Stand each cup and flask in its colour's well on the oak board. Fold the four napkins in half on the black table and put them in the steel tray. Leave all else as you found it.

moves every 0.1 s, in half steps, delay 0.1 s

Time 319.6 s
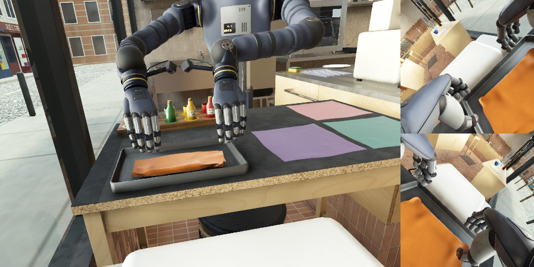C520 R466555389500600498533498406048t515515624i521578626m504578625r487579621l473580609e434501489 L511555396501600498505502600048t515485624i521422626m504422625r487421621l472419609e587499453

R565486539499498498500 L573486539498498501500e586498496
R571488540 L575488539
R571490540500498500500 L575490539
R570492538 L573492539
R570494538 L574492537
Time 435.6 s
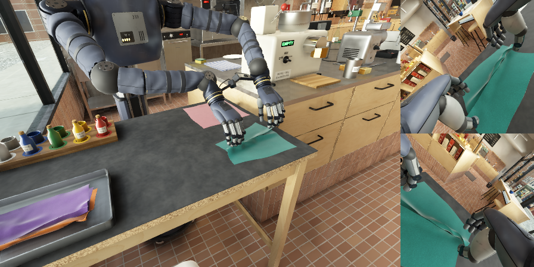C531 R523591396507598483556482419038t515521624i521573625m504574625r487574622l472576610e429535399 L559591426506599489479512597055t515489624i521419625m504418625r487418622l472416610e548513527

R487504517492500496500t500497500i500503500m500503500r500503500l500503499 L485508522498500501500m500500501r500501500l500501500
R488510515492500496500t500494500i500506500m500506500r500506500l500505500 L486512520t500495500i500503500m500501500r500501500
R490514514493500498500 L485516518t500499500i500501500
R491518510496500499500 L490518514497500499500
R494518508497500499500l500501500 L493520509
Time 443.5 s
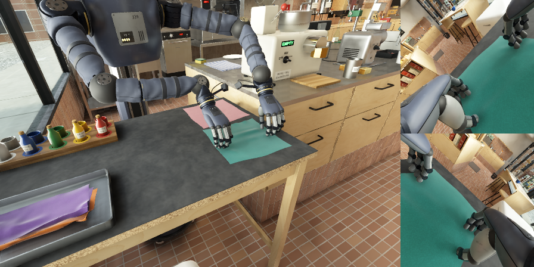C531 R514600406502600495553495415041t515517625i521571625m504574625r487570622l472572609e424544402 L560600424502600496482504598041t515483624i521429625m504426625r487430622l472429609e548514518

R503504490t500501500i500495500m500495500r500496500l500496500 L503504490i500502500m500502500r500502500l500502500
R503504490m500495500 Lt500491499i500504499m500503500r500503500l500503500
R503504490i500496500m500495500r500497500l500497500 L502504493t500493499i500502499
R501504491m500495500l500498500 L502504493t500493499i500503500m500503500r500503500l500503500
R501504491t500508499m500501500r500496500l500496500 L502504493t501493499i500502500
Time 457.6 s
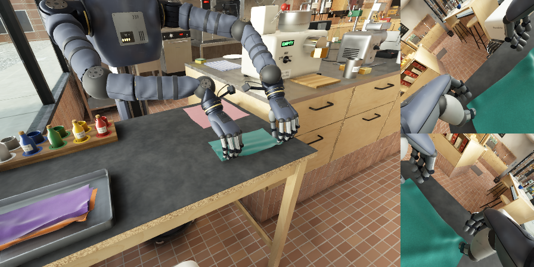C531 R520594384502600494558494419025t515527624i521567625m504567625r487568622l472570610e424538397 L563595403502600495478506597026t515474625i521433626m504433625r487432622l472430609e545514500

R498502513t500494500i500505500m500505500r500505500l500505500 L494500513500502500500t500505500i500495500m500494500r500495500l500495500
R498506513498502501500i500504500 L494504513499504498500t500502500i500498500m500497500r500498500l500498500
R498510511t500495500i500505500m500505500r500505500l500505500e505500502 L493510511t500506500i500494500m500494500r500494500l500495500
R501512508500502500500t500496500i500504500 L494512506t500503500i500497500m500498500r500498500l500498500
R503512501t500495500i500505500m500505500r500505500l500505500 L496514501t500506500i500494500m500495500r500494500l501494500
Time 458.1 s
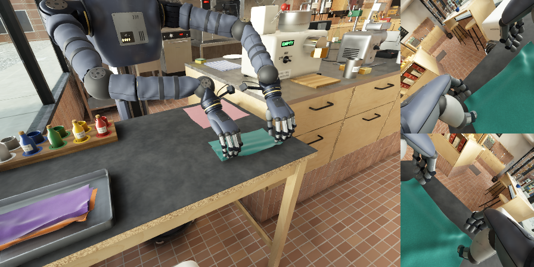C531 R519596388502600494556493417040t515519624i521574625m504575625r487575622l472577610e425538398 L562596405503600494480506598039t515480625i521426626m504426625r487426622l472424609e546515503

R502514499i500504500 L499514498t500503500i500498500m500498500r500498500l501497500
R501514497t500495500i500505500m500505500r500505500l500505499 L501514496498502501500t500506500i500495500m500494500r500494500l500494500
R501512497i500503500 L501510496i500496500
R501508497 L501508497500500500500
R502504499 L499506498
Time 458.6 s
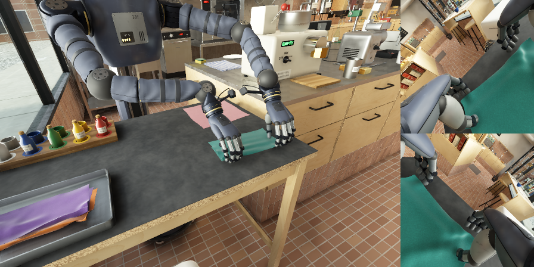C531 R520600387502600494556493417052t514514624i521580625m504580625r487581622l472583609e425539399 L562600405502600493480507598051t514486625i521420626m504420626r487419622l472417609e545517501

R499504498 L499504498
R501504496 L501504496t501500500
R502504493t501500500 L504504492
R505504490t501500501 L505504490
R505504485 L506504487t502498500
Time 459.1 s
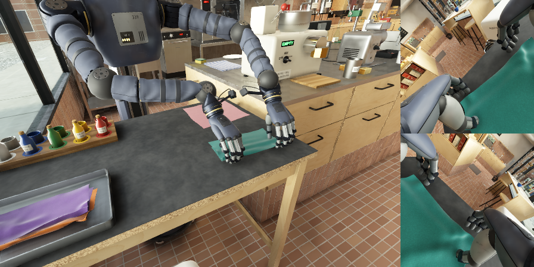C531 R520600386502600494556494417054t514511624i521580625m504581625r487581622l472583609e426539400 L562600403502600494480507598054t515489625i521420626m504420626r487419622l472417609e545517500

R505504483t502503501 L507504485
R505504483 L507504483t501497499
R505504483t501506500 L507504483
R505504483t500506499e506492498 L507504483
R507504483t500506499e508486497 L507502483t500497500
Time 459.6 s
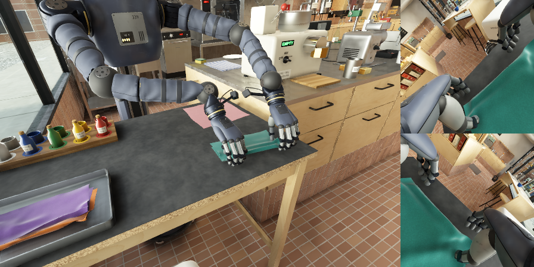C531 R522600382502600494556494417053t516512625i521580625m504581625r487581622l472583609e427537399 L564600399502600494480507598053t516487624i521420626m504420626r487419622l472417609e543519495

R507504485t500505499e508486497 L507502483
R505504485t500504500e508488497 L507502483
R504504488 L506502487t499498500
R502502489t499502500 L504502488
L504502492
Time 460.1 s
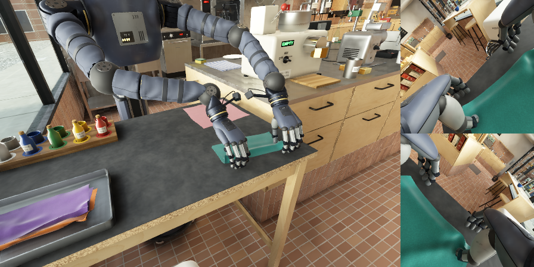C531 R523600379502600494556494417051t516514624i521580625m504581625r487581622l472583609e429535399 L565600395502600494480507598051t515486624i521420626m504420626r487419622l472417609e541520491

R501504496t499502500
Lt500499501
hold
Rt499501500
R501502497
R502498499 L499498498
R503494501r500497500l500497500 L499494498t500499500i500501500m500501500r500503500l500503500
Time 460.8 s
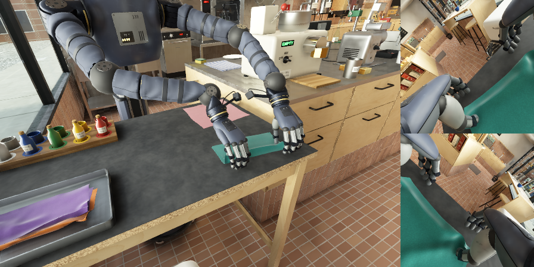C531 R523600379502600494556494417051t515515624i521580625m504581625r487581622l472583609e429535399 L566600395502600494480507598051t515486625i521420626m504420626r487419622l472417609e541520491

R501488504t500505500i500498500m500499500r500494500l500494500 L500488500500500500500t500494499i500503499m500502499r500506500l500506500
R498482505502500499500t500502500i500497500m500497500r500497500l500496500 L500482500503500501500t500497500i500504500m500504500r500503500l500503500
R496482508503500501500t500502500i500498500m500499500r500497500l501497500 L498482501504500501500t500497500i500502500m500502500r500505500l500504500
R498484507503500503500t500506499i500496500m500498500r500497500l501498500 L498484501504500501500t500494499i500504500m500502500r500504500l500504500
R498490507505500502500t500499500i501500500 L500490500503500501500t500499500i500501500
